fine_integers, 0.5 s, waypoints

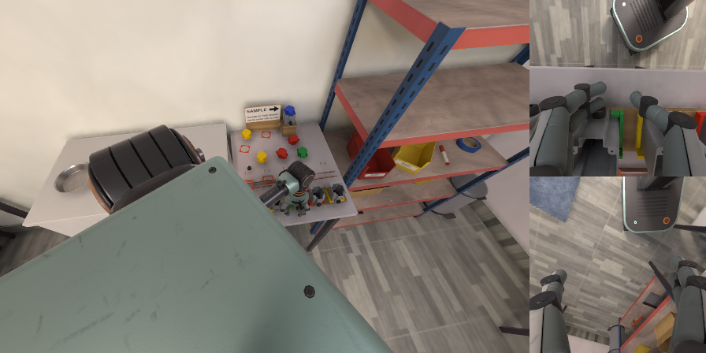R 179 -259 99, 1 0 -100, 0 100 0, 126, tips 0 -75 146, 12 74 147, -12 74 147. L 380 216 39, -8 -13 -99, -85 52 0, 30, tips 0 24 145, 12 -22 146, -12 -24 147. Base. Head 51 57. Camera 90 47 796, 34 42 -84, 78 -63 0
17859,-25873,9880,-1,31339,19,12610,0,-7488,14559,1151,7363,14674,-1151,7363,14674,38003,21649,3857,14707,-26197,1136,3044,0,2432,14544,1152,-2208,14614,-1151,-2435,14727,0,0,0,8942,10002

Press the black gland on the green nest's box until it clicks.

18150,-25483,9926,8,31437,-2,12610,0,-7487,14560,1151,7361,14675,-1152,7361,14675,37462,20377,5876,15102,-26150,1000,2886,0,2422,14516,1152,-2192,14605,-1151,-2134,14625,55,94,13,8924,10002
